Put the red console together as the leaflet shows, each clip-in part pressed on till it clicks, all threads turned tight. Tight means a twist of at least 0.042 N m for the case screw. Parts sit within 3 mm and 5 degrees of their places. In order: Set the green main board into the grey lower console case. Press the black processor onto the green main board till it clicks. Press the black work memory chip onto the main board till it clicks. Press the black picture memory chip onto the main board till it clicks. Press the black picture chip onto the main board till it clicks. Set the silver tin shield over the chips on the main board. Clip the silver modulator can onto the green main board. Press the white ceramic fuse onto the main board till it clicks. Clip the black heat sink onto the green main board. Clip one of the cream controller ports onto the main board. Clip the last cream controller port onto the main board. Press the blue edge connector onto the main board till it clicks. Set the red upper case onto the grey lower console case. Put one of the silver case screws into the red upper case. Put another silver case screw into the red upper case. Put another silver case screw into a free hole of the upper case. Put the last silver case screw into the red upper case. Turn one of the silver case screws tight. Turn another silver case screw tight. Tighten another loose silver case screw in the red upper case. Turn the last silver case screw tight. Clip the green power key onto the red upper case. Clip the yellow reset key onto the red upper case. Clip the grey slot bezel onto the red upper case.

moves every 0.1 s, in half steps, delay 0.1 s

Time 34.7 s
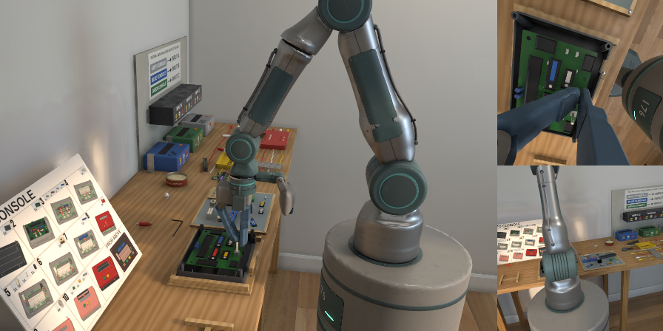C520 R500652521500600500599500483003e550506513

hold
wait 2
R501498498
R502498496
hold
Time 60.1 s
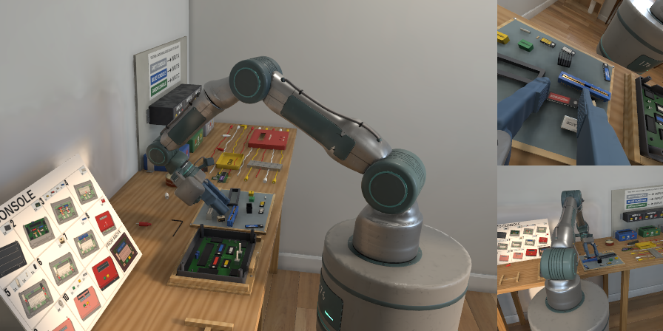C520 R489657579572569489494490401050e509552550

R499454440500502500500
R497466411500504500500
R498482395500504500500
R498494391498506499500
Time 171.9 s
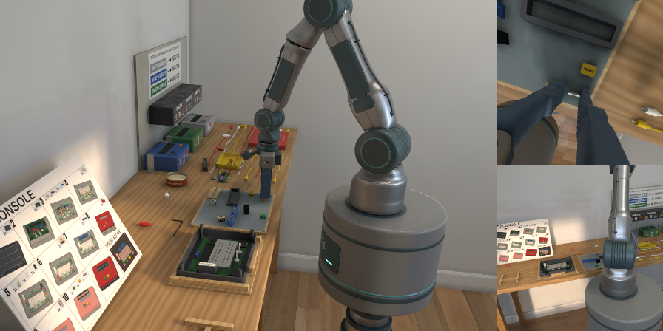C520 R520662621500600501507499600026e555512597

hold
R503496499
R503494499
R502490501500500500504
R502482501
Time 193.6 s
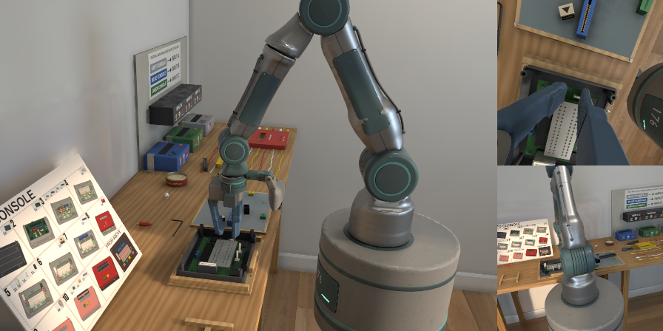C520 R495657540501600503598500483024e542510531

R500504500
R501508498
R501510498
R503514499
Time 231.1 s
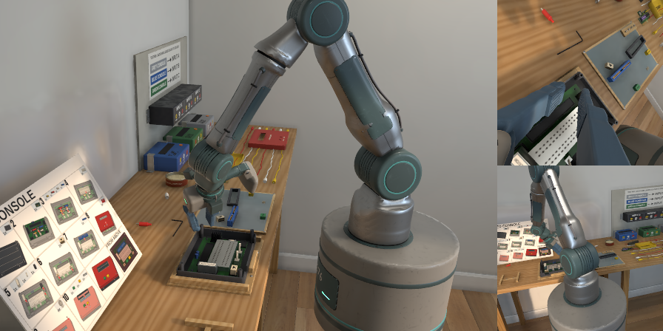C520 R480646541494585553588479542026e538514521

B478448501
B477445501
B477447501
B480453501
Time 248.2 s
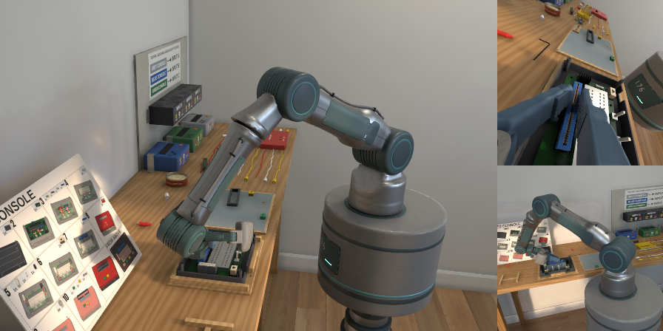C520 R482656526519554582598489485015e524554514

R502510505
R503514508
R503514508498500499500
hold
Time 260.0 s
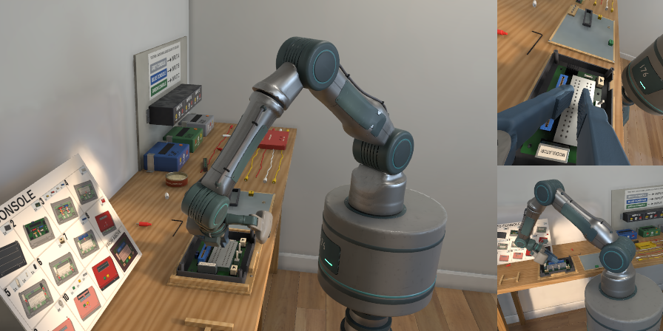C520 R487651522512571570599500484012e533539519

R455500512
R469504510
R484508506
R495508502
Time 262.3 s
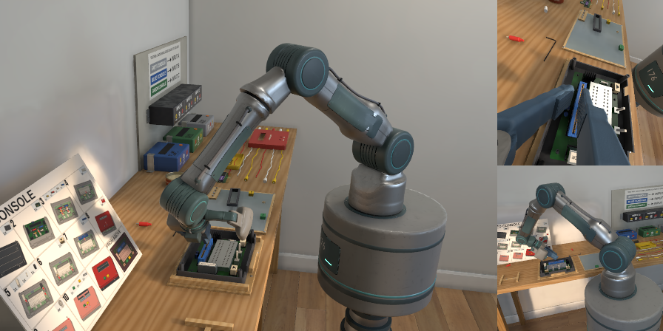C520 R478650523512570570599500484012e529542520

R502478505499500502526
R506470520
R509468542497500501500
R515478573496500500500
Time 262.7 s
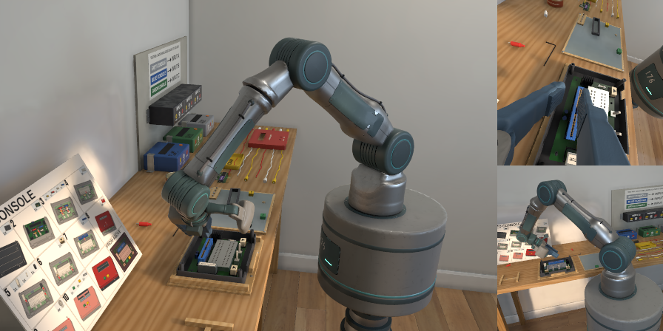C520 R479645527511571569599500484038e532537524

R520488595494500499500
R523496608493500501500
R523496608493500501500
R523498608493500501500
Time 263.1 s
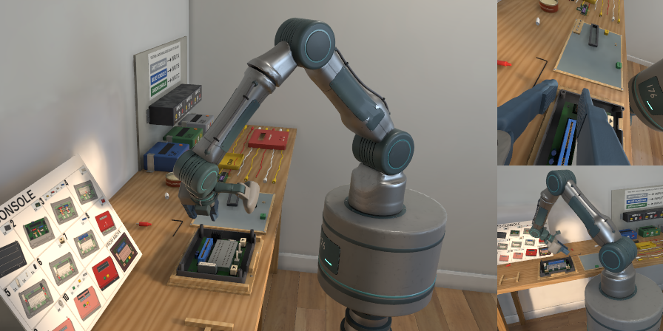C520 R483644549511575566599500484038e535527537

R520498609493500501500
R522498609495500502500
R523496608495500502500
R522496605493500501500
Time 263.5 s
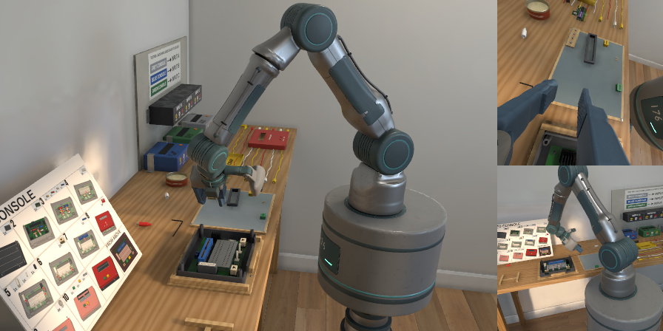C520 R486644572510578562599500484038e538520550

R521498607493500501500
R521498607495500502500
R521498607495500502500
R521496607495500502500
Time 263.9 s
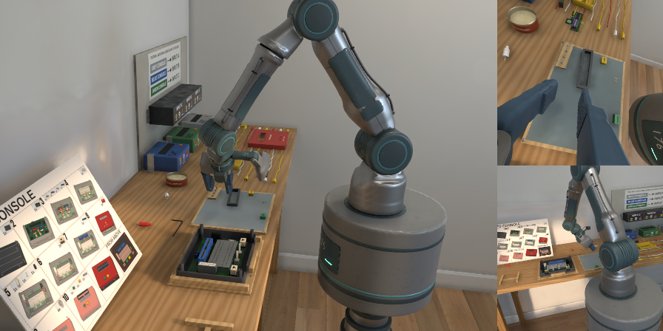C520 R490644594509581557599500484038e541515563

R521498607495500502500
R522496605495500502500
R522496605495500502500
R521496607495500502500
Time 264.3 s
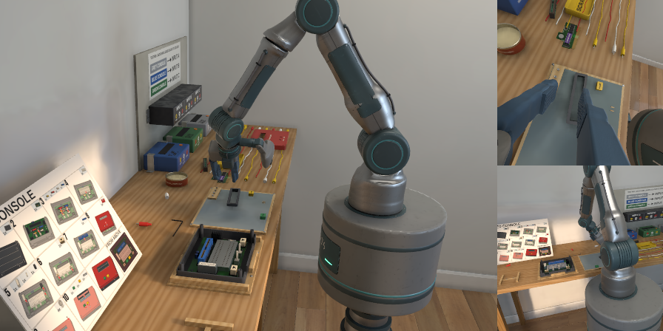C520 R494644617509584553599500484038e545513575

R521498607496500500500
R519498606496500500500
R519496606495500502500
R521496607495500502500
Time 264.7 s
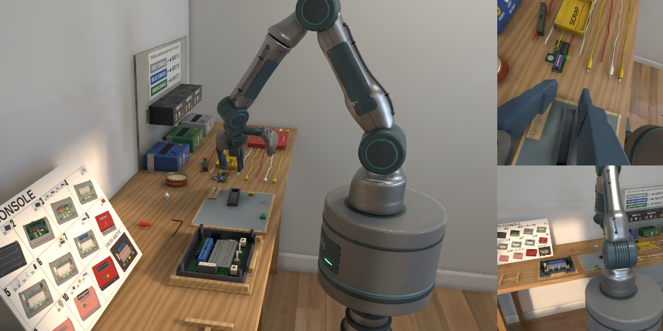C520 R498645640508587549599500484038e548513587

R521496607495500502500
R519496606495500502500
R518496608497500503500
R521496607497500501500
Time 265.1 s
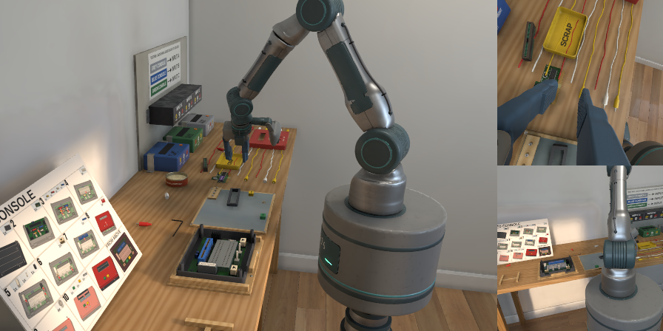C520 R502645662507589544599500484038e551515599

R519496606496502500500
R519496606495502502500
R520496609495500502500
R521496607495500502500
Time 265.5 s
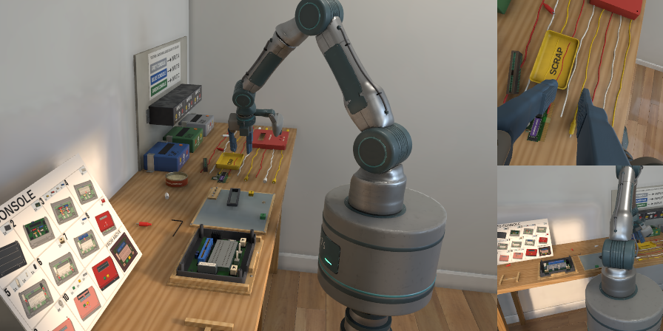C520 R506645685507592540599500484038e552520611

R521496607495500502500
R521496607497500503500
R521496607497500501500
R521496607496500500500
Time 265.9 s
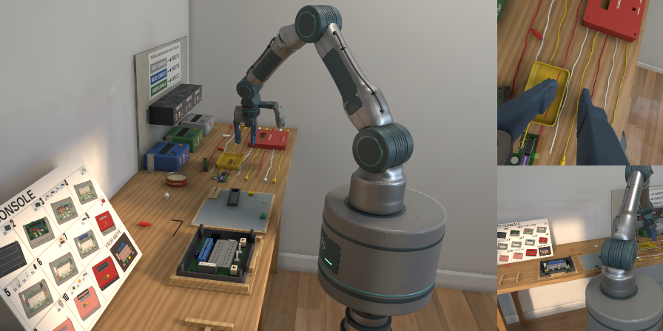C520 R510644708506593535599500484038e553527624

R521496607495500502500
R521496607495500502500
R522496605495500502500
R522496605495500502500
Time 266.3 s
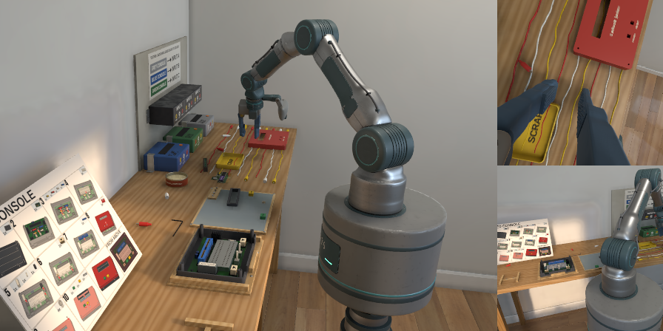C520 R513644731505595530599500484038e554539638

R522498605497500503500
R521500602497500501500
R521504593497500501500
R515512567497500501500
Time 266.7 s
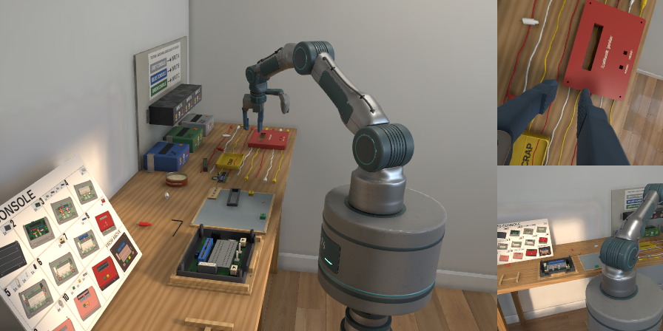C520 R517645752505596526599500484038e555559652

R510518540
R503512517
hold
hold
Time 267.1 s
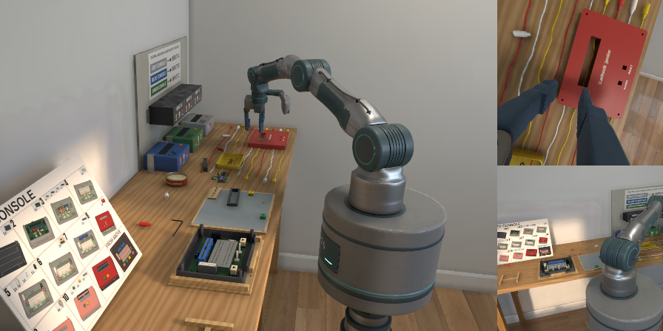C520 R518648758504597525599500484038e555568656

hold
hold
R503498497
hold
B498496500
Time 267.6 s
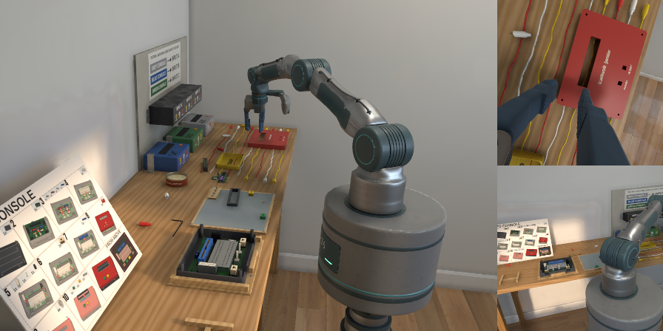C520 R518648758504597526599500484038e555568656

B493484500
B488470500
B484460500
B483458500
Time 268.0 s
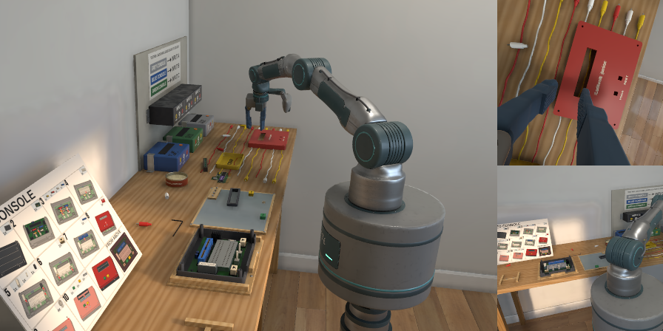C520 R520648769504597526599500484038e558569668

B485465500
B491479500
hold
hold
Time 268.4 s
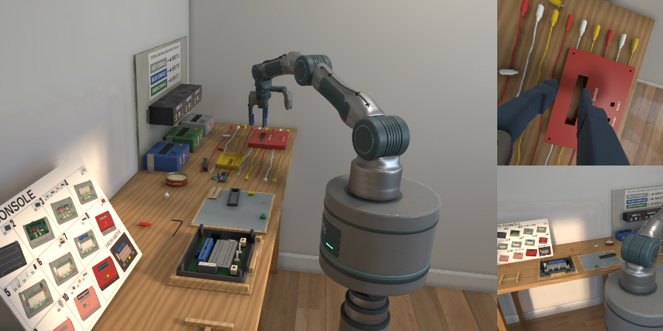C520 R522648780504597525599500484038e560567678

hold
hold
hold
hold
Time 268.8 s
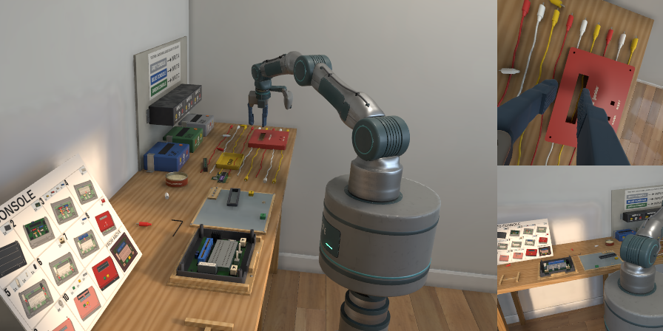C520 R522648780504597526599500484038e559568678

hold
R498518499
R495538502
R493548501
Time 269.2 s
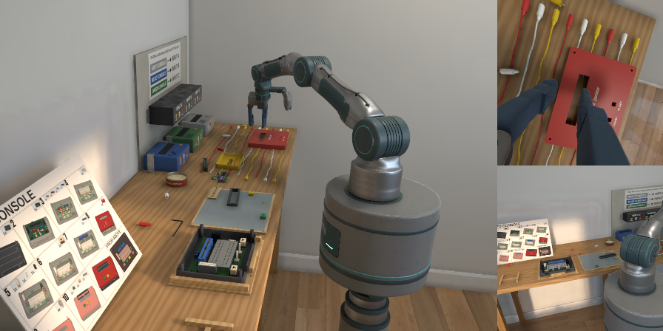C520 R521652780504597525599500484038e559571679

R495540502
R498530499
R501522498
R501516498
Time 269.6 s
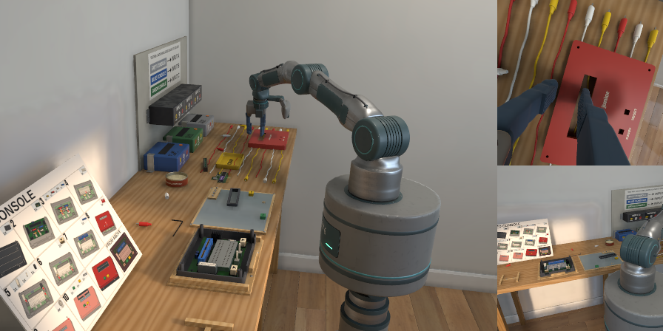C520 R520660781504597525599500484038e558576680

R502514496
R501508498
R499502497
hold
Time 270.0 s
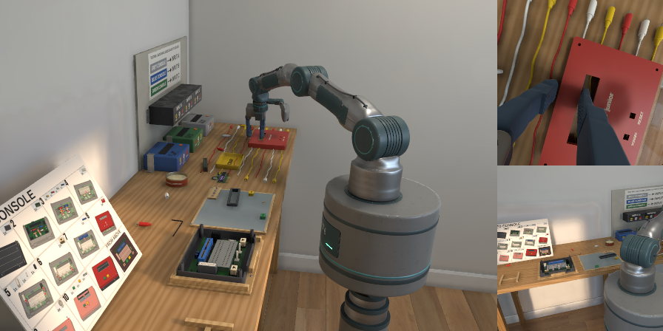C520 R520662781504597526599500484038e557578680

hold
R503496497500500500486
hold
hold
hold
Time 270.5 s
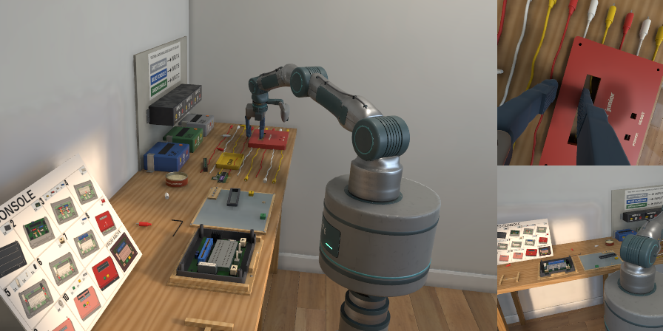C520 R520662781505597525599500484034e557578680

hold
hold
hold
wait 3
R503494493
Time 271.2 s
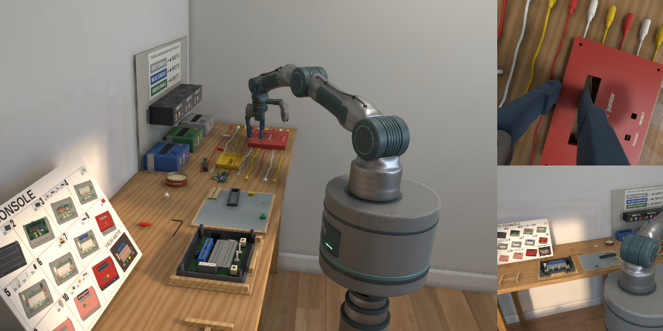C520 R520662781505597525599499484033e557578680

hold
hold
hold
hold
R504486495
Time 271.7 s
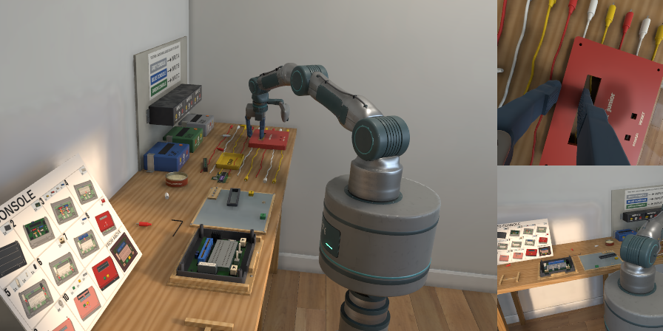C520 R520662780504597526599500484033e558577680

R503474495
R501456487
R497448472
R495448440
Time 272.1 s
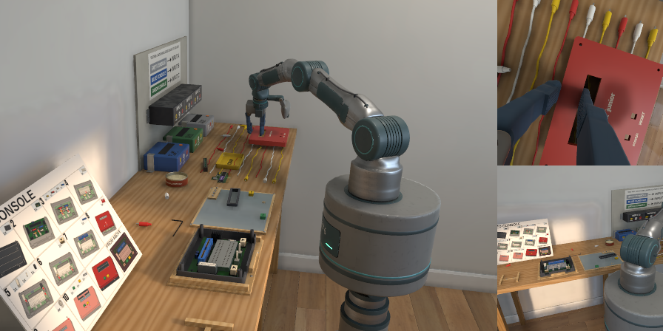C520 R519655778504597526599500484033e558569678

R489458409
R488472393
R488486389
R488492389
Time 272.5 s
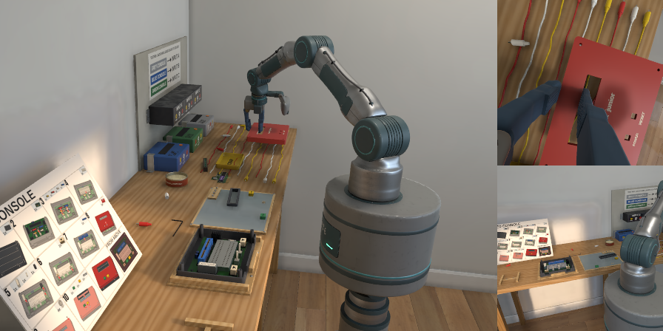C520 R517650758504596527599500484033e558546665

R485492389
R485490389
R486492388
R486492388497500501500
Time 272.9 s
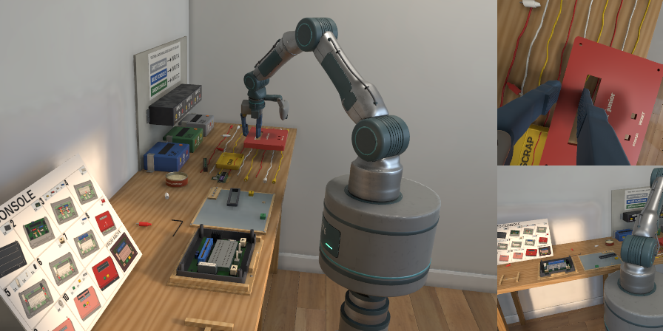C520 R514649734504596526599500484033e557532652

R487492390
R487490390
R485490389
R485492389
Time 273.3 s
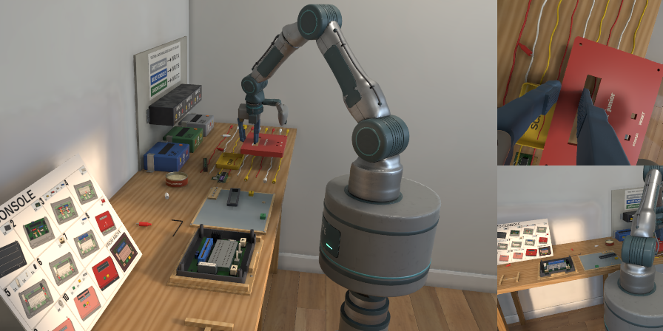C520 R511647711504596526599501484033e557523640

R484492391
R487492390
R487492390
R485492389
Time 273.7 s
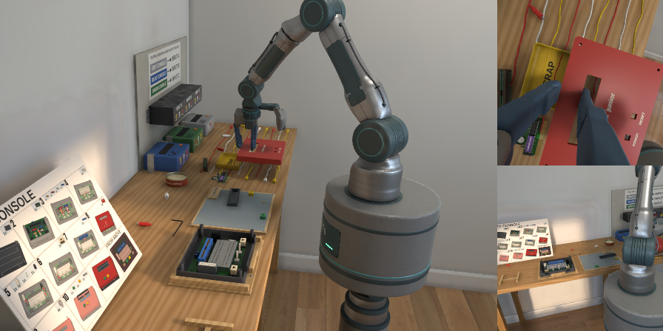C520 R508646688504596526599500484033e557516627

R484492391
R484492391
R484492391
R485492389
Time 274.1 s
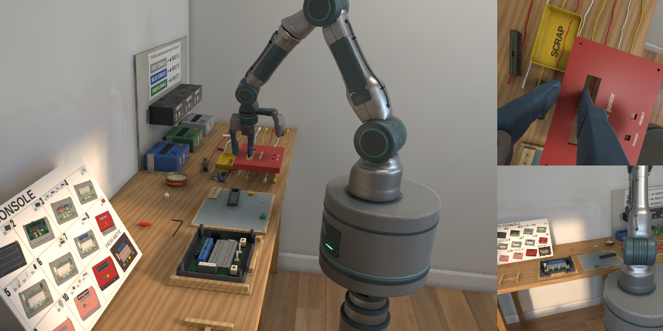C520 R504645665504596527599500484033e558512616

R485492389
R484492391
R484492391
R484492391
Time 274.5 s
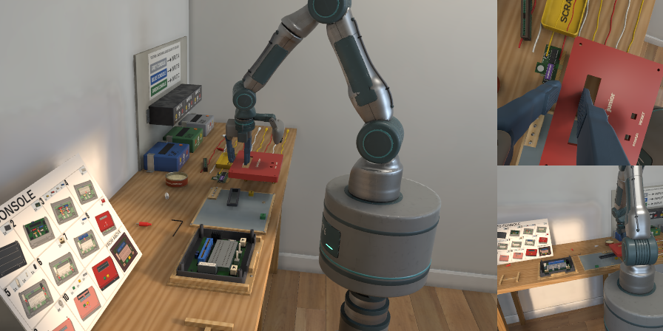C520 R501644642504596527599500484033e558509605

R485492389
R484492391
R484492391
R483492389
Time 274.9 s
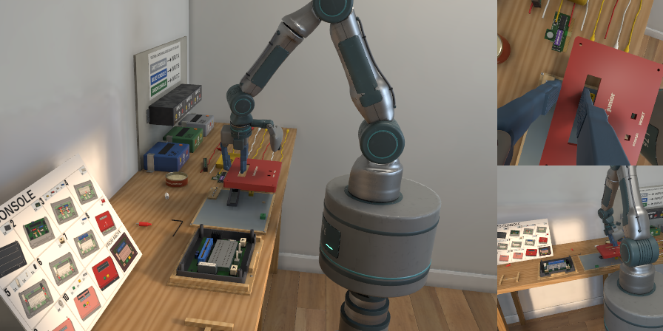C520 R498643619504596527599500484033e558508595

R483492389
R482492390
R482492390
R482492390
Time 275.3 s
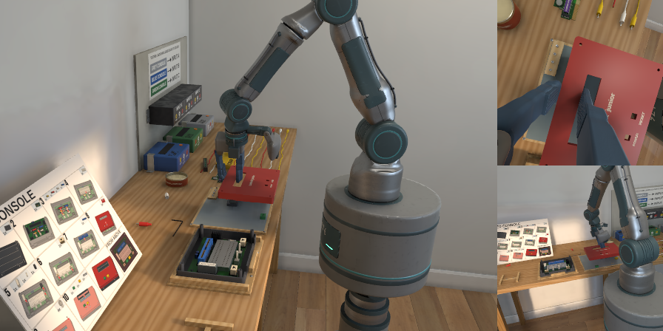C520 R495642596504596527599500484033e557509586

R482492390
R482492390
R482494390
R483496393
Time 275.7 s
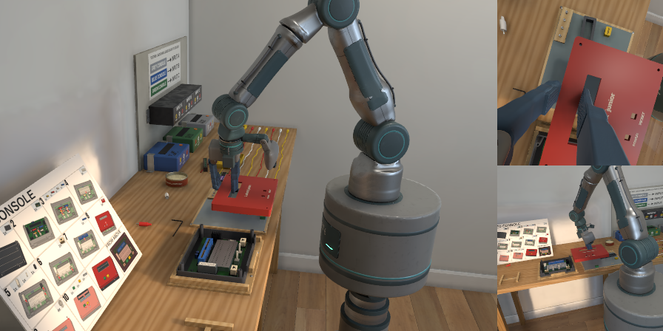C520 R492641573504596527599500484033e555511576

R484500402
R487510428
R492518456
R498514481
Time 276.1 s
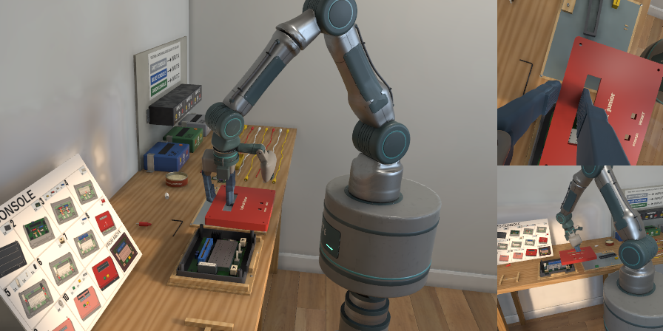C520 R490643557504596526599500484033e551515569

hold
R500496500
hold
hold
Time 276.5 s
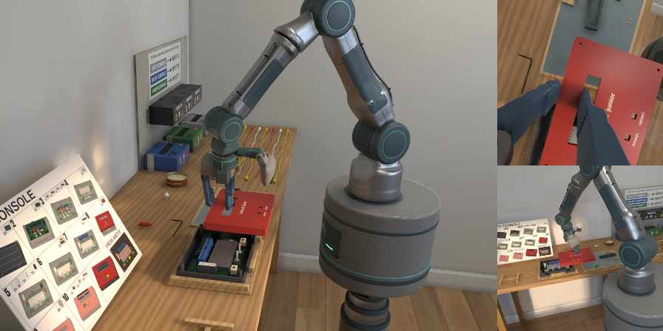C520 R490644557504597526599500484033e550515568

hold
R501498503
R500498504
R500498504
hold
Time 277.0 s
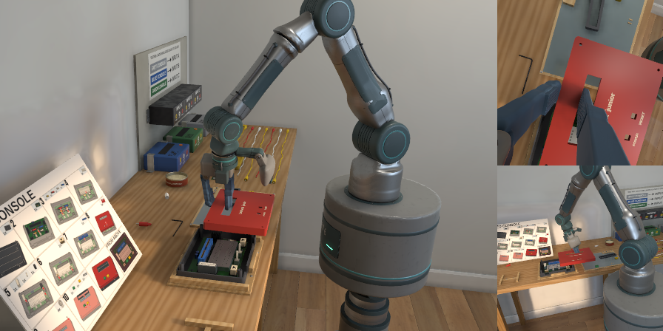C520 R490644557504597526599500484033e550515568

hold
B501502500
B505512500
B512527500
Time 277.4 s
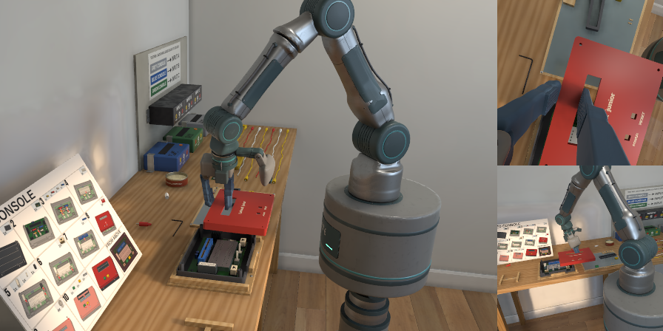C520 R489644556504597525599500484033e550515567

B517539500
B518543500
B516537500
B510525500
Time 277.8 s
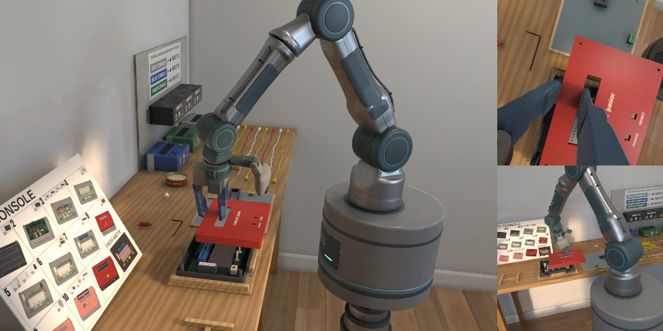C520 R486644537504596526599500484033e546515549

hold
hold
hold
hold
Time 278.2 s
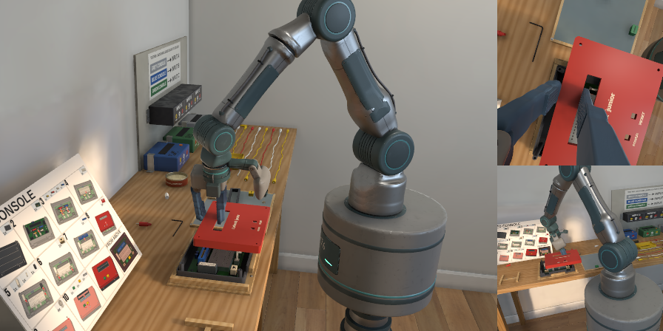C520 R485644536504597525599500484033e546515547

hold
hold
hold
hold
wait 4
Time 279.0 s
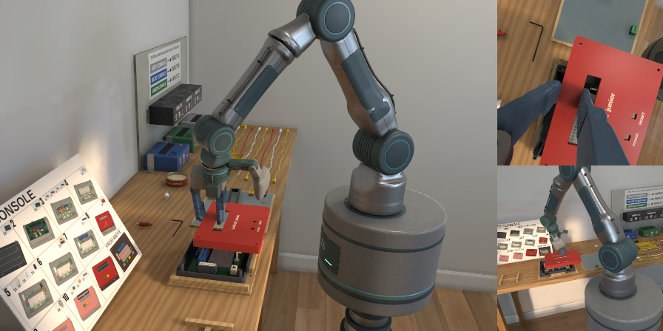C520 R485644535504597526599500484033e546515547

R490504489
R477510478
R470516470499500497500
R470516469
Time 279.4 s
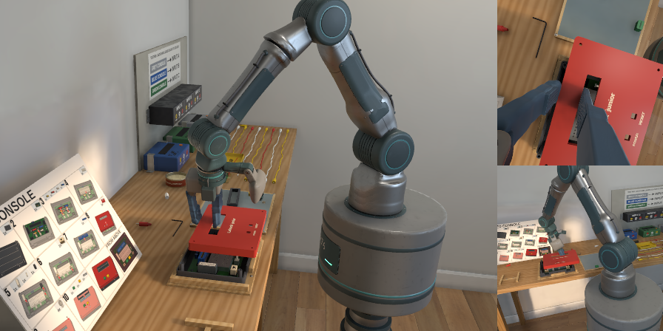C520 R481646531505596526599499484033e542519544

R473514472
R477512478
R488512488
R497516497
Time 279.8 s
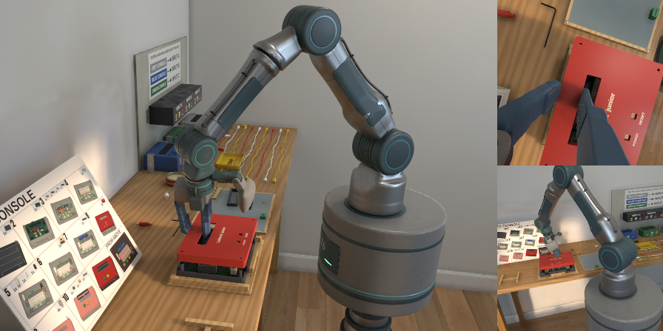C520 R476650526505597526599499484033e537523540

R502516501
R501516503
R501512503
R502508501
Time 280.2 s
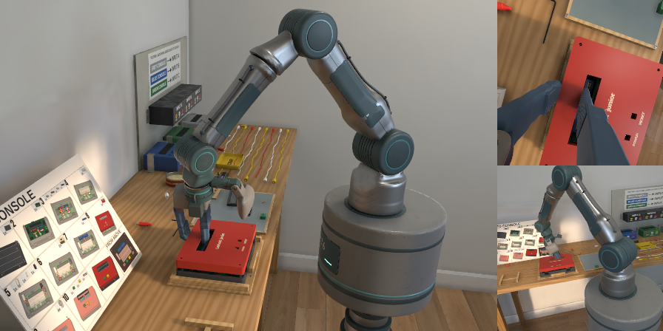C520 R476654526505597525599499484033e535525540

R502504501
R502504501
hold
R502502501498500499500
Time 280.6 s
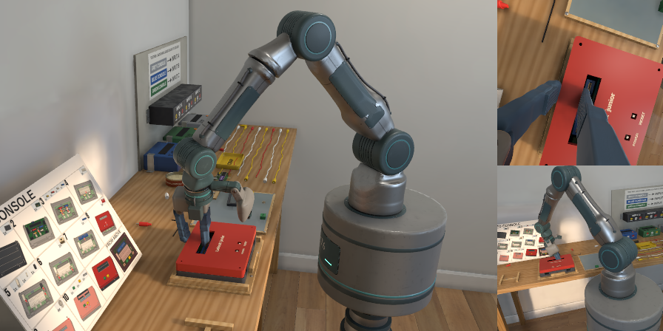C520 R476655526505596526599499484033e535525539

hold
hold
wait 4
R500500500
hold
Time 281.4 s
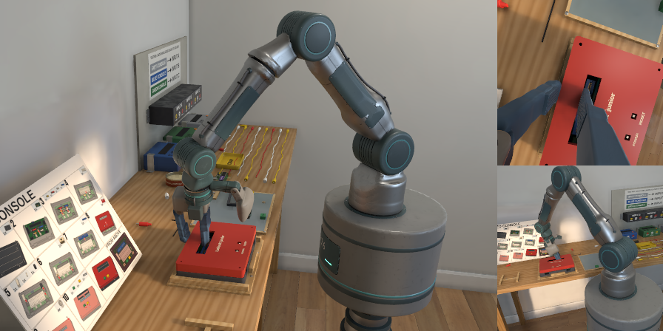C520 R476655526505597525599499484033e535525539

R502498501
R504498502
R505498503
hold
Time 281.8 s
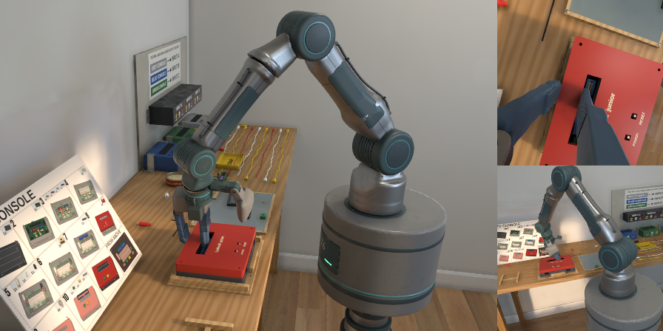C520 R476655526505597525599499484033e535525539

hold
R503498503
R500498504
hold
hold
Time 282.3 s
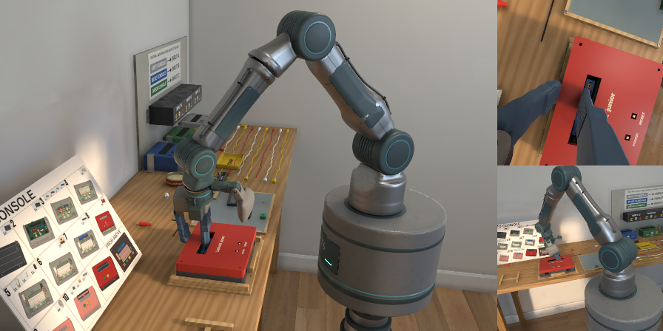C520 R476655526505597525599499484033e535525539

hold
R502498501
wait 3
R504498500500500500510
hold
R504498500500500500508
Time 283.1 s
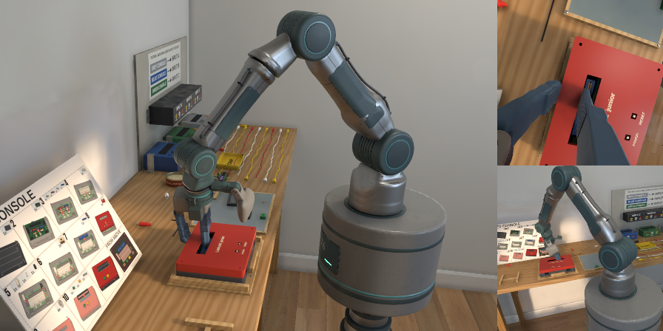C520 R477655526505597525599499484033e535525539

R502498501
hold
R504496502
R505492503
